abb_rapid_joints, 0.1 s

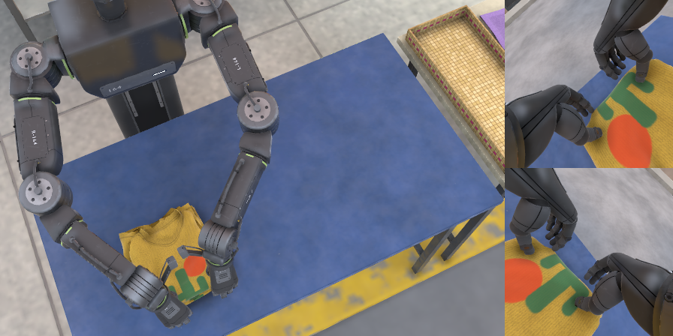R joints 78 19 -86 50 86 -66 13, 637 -110 867, -41 1 -91, 86 33 -38, 33, tips 13 17 104, 18 62 105, 3 62 105, -11 59 103, -24 62 92. L joints 82 7 -96 53 82 -63 47, 616 -12 869, -38 -11 -92, -92 9 38, 29, tips 13 -19 104, 17 -60 106, 3 -62 106, -11 -59 103, -24 -64 92. Torso joints 711. Base. Camera 1029 -21 2268, -42 14 -90, 39 92 -4
T_ROB_R: MoveAbsJ [77.7,18.8,-86.2,49.9,86.1,-66.1,13.4], vmax, fine, tool0;
T_ROB_R: g_MoveTo 32.6;
T_ROB_R: Set_thumb [12.9,16.9,104.3];
T_ROB_R: Set_index [17.7,62.1,105.4];
T_ROB_R: Set_middle [3.5,62.0,105.4];
T_ROB_R: Set_ring [-10.9,58.9,102.6];
T_ROB_R: Set_little [-24.0,62.2,91.8];
T_ROB_L: MoveAbsJ [81.6,7.1,-95.9,53.3,82.0,-63.3,47.3], vmax, fine, tool0;
T_ROB_L: g_MoveTo 29.3;
T_ROB_L: Set_thumb [13.0,-19.1,104.4];
T_ROB_L: Set_index [17.3,-59.7,105.7];
T_ROB_L: Set_middle [2.6,-62.3,105.6];
T_ROB_L: Set_ring [-10.9,-59.4,102.6];
T_ROB_L: Set_little [-23.9,-63.6,92.3];
Set_torso [710.5];
Set_base [0.0,0.0,0.0];

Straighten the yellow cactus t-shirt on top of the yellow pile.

T_ROB_R: MoveAbsJ [77.8,17.5,-85.9,47.6,86.4,-66.3,12.3], vmax, fine, tool0;
T_ROB_R: g_MoveTo 35.2;
T_ROB_R: Set_thumb [12.1,15.0,104.4];
T_ROB_R: Set_index [18.0,63.5,104.9];
T_ROB_R: Set_middle [3.7,63.6,105.1];
T_ROB_R: Set_ring [-10.3,62.7,102.0];
T_ROB_R: Set_little [-23.4,64.1,91.3];
T_ROB_L: MoveAbsJ [81.5,6.2,-95.6,51.4,82.3,-63.4,46.1], vmax, fine, tool0;
T_ROB_L: g_MoveTo 34.5;
T_ROB_L: Set_thumb [13.0,-16.1,104.4];
T_ROB_L: Set_index [17.9,-62.8,105.3];
T_ROB_L: Set_middle [3.6,-62.3,105.6];
T_ROB_L: Set_ring [-10.2,-61.6,102.1];
T_ROB_L: Set_little [-23.6,-64.0,92.1];
